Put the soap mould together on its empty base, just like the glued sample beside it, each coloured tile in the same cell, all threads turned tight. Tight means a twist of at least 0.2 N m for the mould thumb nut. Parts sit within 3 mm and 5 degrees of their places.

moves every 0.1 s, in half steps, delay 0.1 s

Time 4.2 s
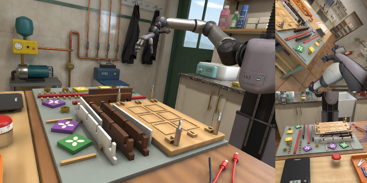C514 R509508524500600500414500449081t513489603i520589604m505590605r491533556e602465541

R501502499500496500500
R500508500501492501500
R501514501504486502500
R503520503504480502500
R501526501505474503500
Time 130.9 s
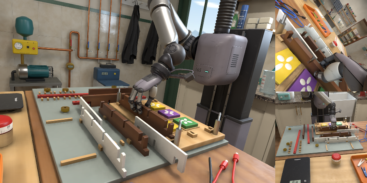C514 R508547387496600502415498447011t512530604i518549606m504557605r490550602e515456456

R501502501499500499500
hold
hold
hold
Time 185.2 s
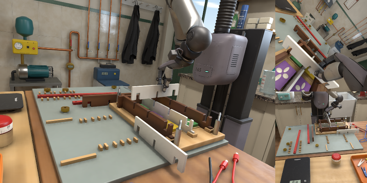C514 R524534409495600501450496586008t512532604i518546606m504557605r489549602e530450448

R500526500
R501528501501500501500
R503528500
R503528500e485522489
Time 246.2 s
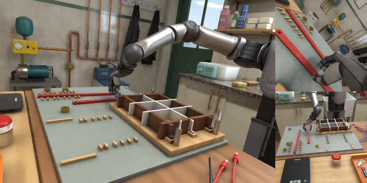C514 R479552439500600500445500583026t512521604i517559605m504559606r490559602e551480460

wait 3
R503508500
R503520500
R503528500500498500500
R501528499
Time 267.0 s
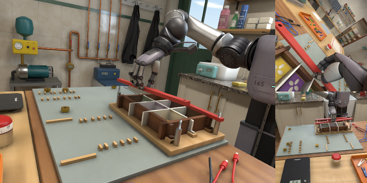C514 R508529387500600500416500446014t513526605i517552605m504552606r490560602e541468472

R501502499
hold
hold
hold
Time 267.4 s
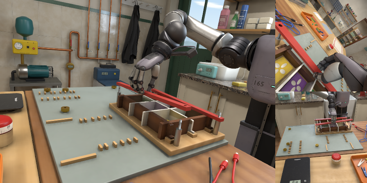C514 R508531387500600500416501446014t512526605i517552605m504552606r490560602e540468472

hold
hold
hold
R501498499
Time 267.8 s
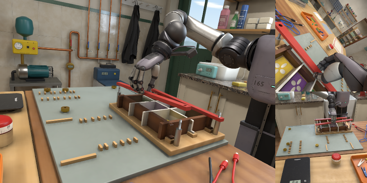C514 R508531387501600500416501446014t512526605i517552605m504552606r490560602e540468472

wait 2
R500500497503502503500
R502504496508504506500
R502506496511504509500
R504506496512504508500
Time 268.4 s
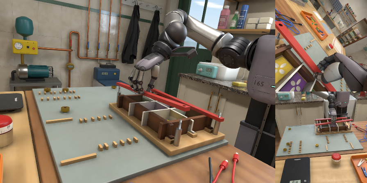C514 R508532387499600502416500446014t513526605i517552605m504552606r490560602e540468470

R503506497
R503506497
R501508499501500501500
R503508500
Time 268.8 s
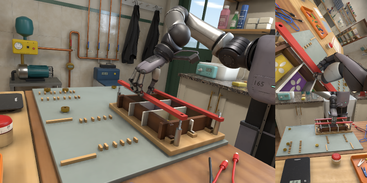C514 R508533386496600507415500448014t513526605i517552605m504552606r490560602e539466467

R503508500
R503508500
R501512499
R501514499
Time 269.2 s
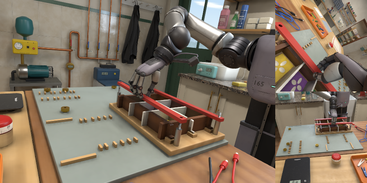C514 R508535386495600508415500448014t513526605i517552605m504552606r490560602e538466467

R501518499
R501520499499500499500
R501518499
R503516500
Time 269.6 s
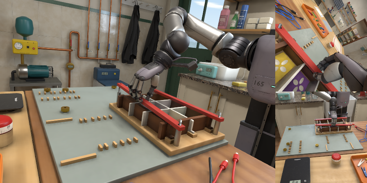C514 R508538386495600507415500448013t512526605i517551605m504552606r490560602e538467466

R503516500t500503499i501500501m500500499
Rt500504499i501499501m500500498
Rt500506498i501498501m499500497
Rt501508498i500496500m499499497
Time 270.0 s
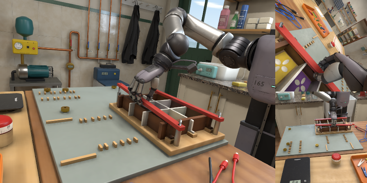C514 R508540386496600507415500448015t512526605i518553606m503553605r490560602e537468466

R501500499t501509498i500495499m500497499
Rt501509498i499494497m501495500
hold
hold
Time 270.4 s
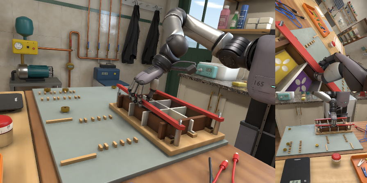C514 R508541386496600507415500448013t512527604i518552606m503553605r490560602e537468465

Rt500501500i499499500m500498501
Ri499498500
Ri499497499m500498500
Rt501502499i499496498m500497499
Rt501503499i500495498m500497498
Rt502505498i501495498m500497497
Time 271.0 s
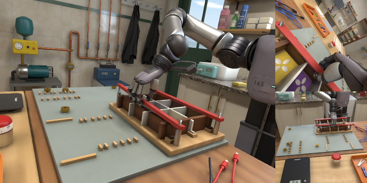C514 R508541386496600507415500448013t512526605i517551605m503552606r490560602e537468465

hold
Rt501501500i500500501m500501500
R501500499t500500501i499501500
R501502499t499499500i499501500r500501500
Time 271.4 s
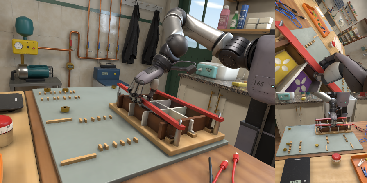C514 R508541386496600507415500448014t512526604i518552605m503552605r490560602e537468465

Rt500498500i499502499m500501500r500503500
R501502499t500497500i500503500m500503500r500504500
Rt500495500i500504500m500504500r500505500
Rt500494500i500507500m500508500r500505500
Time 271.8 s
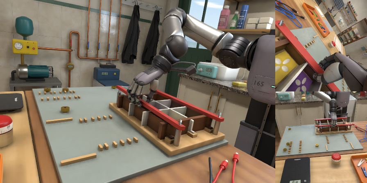C514 R508541386496600507415500448019t512523605i517555605m503555605r490563602e537468465

Rm500506500r500501500
Rt501497500i501504500r500498500
Rt501499500r500495500
hold
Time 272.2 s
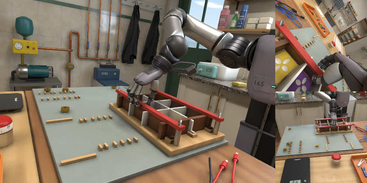C514 R508541386496600507415500448030t512518605i517561605m503561605r490565602e537468465

Rm500499500
hold
hold
R503488500
R503476500
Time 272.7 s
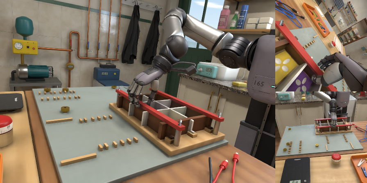C514 R508541386496600507415500448030t513518605i518561605m503560605r490562602e537468465

R503458500
R501446499
R501448499
R503458497
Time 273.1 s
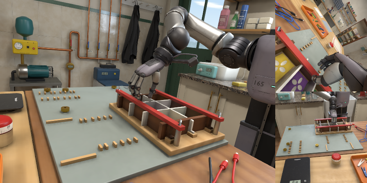C514 R508534387496600507415500448030t513518605i518561605m503560605r490562602e539466467

R503476497
hold
hold
hold
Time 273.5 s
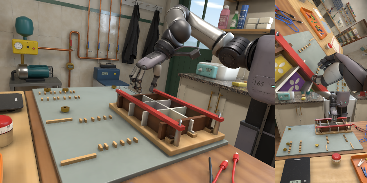C514 R508530386496600507415500448030t513518605i518561605m503560605r490562602e540464468

hold
Rt500497500i500504501m500502500r500499500
Rt500488501i501513502m500509501r500488494
Rt500479500i501522500m501519501r501475479
Rt500476498i502522498m502525500r502474462
Rt500482498i501514498m502520499r501486465
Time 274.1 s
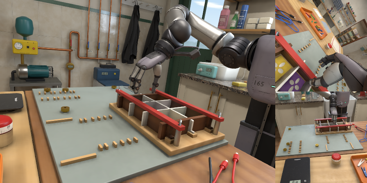C514 R508530386496600507415500448060t512503606i519578606m504574607r491542589e540464468

Ri501508498r501496478
Rr501501490
Rr500500494
hold
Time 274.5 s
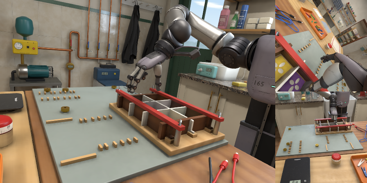C514 R508530386496600507415500448081t512490603i520589604m505589605r492534558e540464468

hold
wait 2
R487502501499504501500t500511501i500489501m500494499
R470506505499510501500t500516501i500484501m500489499
R441512509497518500500t500515501i500485501m500488500
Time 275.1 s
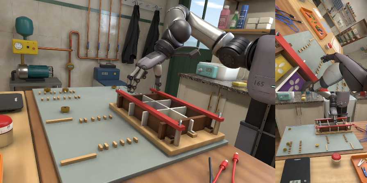C514 R507530386496600507414500448081t513492604i520587605m505588605r491534555e540464467

R416518514497526500500t500512500i500487500m500487500e484516485
R397522517496532501500t500512500i500489500m500487501
R390526518496534501500t500506500i500495500m500488500
R386526519496536501500t500505500i500496500m500495500
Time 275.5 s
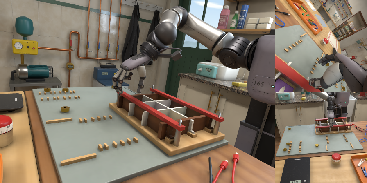C514 R494533389497600505408500461047t512510605i520568605m505571605r491534555e537467465

R386526519496536501500t500499500i500499500m500500499
R384524518496536501500t501509498i499494499m500497499r500500499
R386526519496536501500t500502500i500499500m500497500r501500500
R386526519497536500500t500509499i500495500m500495500r500500499
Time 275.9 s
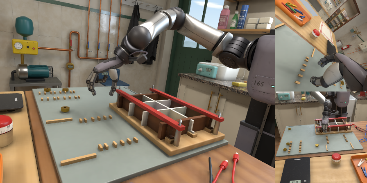C514 R473538392499600503402499483038t513514604i520564605m505566605r491534555e533469457

R386526519497536500500t500497501i500502501m500500501r500500501
R394532517496532501500
R410540513496528501500
R443542508499518501500t500498500
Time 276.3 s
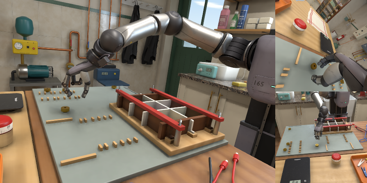C514 R452544395500600502400500505034t513517604i520563606m505563605r492534555e528477444

R474540504
R494524500
R503510500
hold
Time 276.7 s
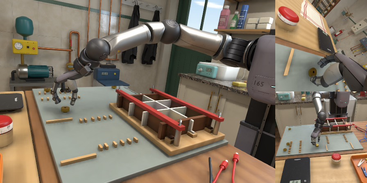C514 R444551397500600501401500513036t513515605i520564606m505564605r492534556e526484437

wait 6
R503496500
hold
hold
hold
R503506500
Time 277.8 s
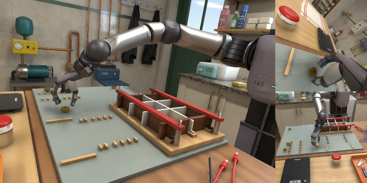C514 R445551397500600501401500512036t513515605i520564606m505564605r492534556e526484437

R503516500
R504524499
R504524499499502501500
hold
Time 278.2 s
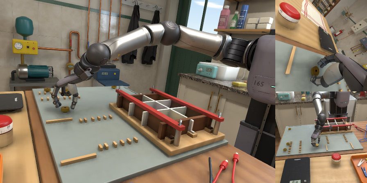C514 R445554397500600501401500513036t513515605i520564606m505564605r492534556e526486436

R503506500
hold
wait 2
Rt500509500i500494500m500491500
Rt500511500m500489500
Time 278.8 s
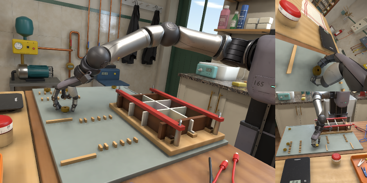C514 R445556397500600500401500513036t513515605i520564606m505564605r492534556e526486436

Rt500505500i500493500m500494500
Rt500499500i500493500m500496500
Rt500505498i500496499m500497498r500500499
Rt501514496i500495498m500494497r500500497
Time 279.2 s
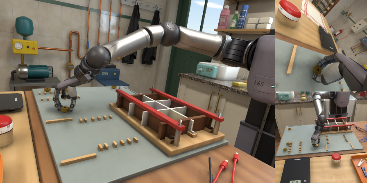C514 R445556397500600500401500513023t513521605i520557606m505556606r492534556e526486436

Rt501517495i499496498m500495497
Rt501515496i499495498
R503488500i499493498m500493498r500500498
R503474500i499492498r500500498
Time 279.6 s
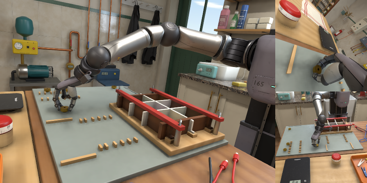C514 R445556397500600500401500513019t513524604i520557605m505555605r492534553e526486436

R503450500r500500498
R504424499
R503404497r500500498
R504394499
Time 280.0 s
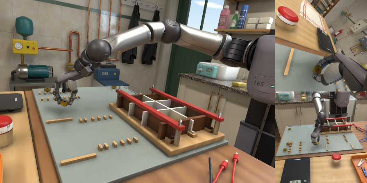C514 R445549397499600500401499514019t513524604i520556605m506555605r492534551e527483438

R516398491500494500500
R536406481500484500500r500501498
R564430467501472499500
R589458455501462499500
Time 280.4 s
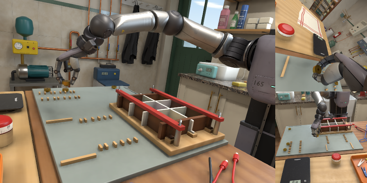C514 R447531395499600500400499510019t513524604i520556605m506554605r492534549e529474441

R606482448501454499500t501515496i499491498m499492497r500501499
R612494443500452500500t501517494
R614498441500450500500t502520493i499490497m499491496r500501499
R615498440499450499500
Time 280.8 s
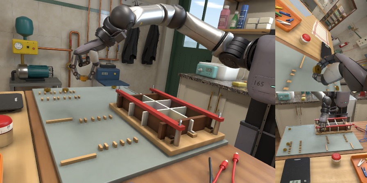C514 R464526387499600501401499484019t513524604i520556605m505554605r492535547e532468450

R615500440500450497500i498488496m500490496
R615500440500450497500
R614500441500450500500
R614498441500450500500
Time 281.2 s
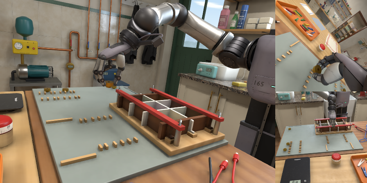C514 R484526376499600501411500454018t513524604i520556605m505554605r492536547e534465455

R614498441499450499500
R614498441500450497500e499498490
R612500443500450497500
R611500441501450499500
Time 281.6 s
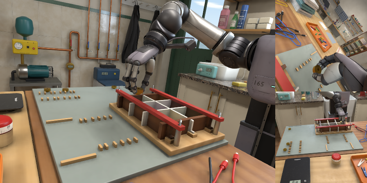C514 R505526366499600500429500429018t513524604i519556605m505553605r492536547e535464455

R608504444500454500500
R602514446500456500500
R579526459499466499500t500518494i499490497m500492497
R545534476t500514496i499492498m500494498
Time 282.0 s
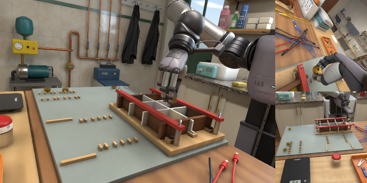C514 R524527356499600501453500412018t513524604i519556605m505553605r492536547e535463449

R517532492
R504520499
R501506499500500500500
R501500499
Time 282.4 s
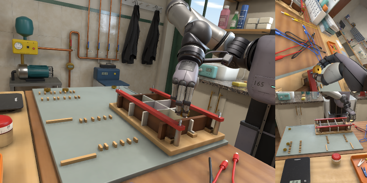C514 R529532354500600500461500408019t513524604i519556605m505554605r492536547e534464446

hold
hold
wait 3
R500502500
R497508503500498500500
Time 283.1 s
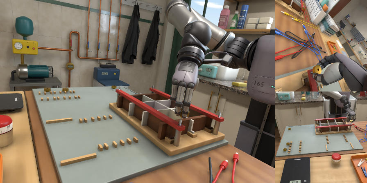C514 R529533353500600500461500408019t513524604i519556605m505554605r492536547e534464446

R497514503
R500518500
R501520499
R504518499501506501500e493512495
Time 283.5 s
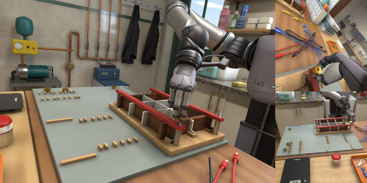C514 R529535354500600500461500408019t513524604i519556605m505554605r492536547e533465446

R503512500501542501500e495506480
R503506500500582500500e500494457
R504500499499614501500t500515495i499491497m500493497
R504500499499626501500t500517495i499490497m500492497
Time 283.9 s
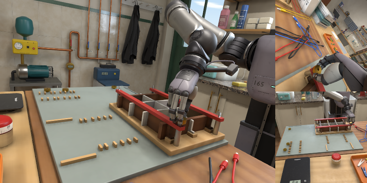C514 R529538354500600501435501424019t513524604i520556605m505554605r492536547e532466442

R503500500500632503500t501519494i499489497m500491497
R503498500500634503500t502520493m500490496
R503498500500634503500t503521493
R503500497500634503500
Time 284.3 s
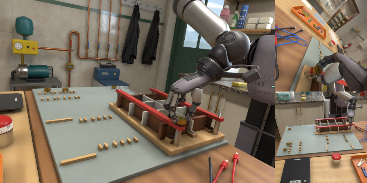C514 R529538354500600501400500495018t511524604i520555605m506554605r492536547e536462425

R501500499499634501500
R503500497500634500500
R501500499500632500500e522532432
R501500499500632500500e526526436
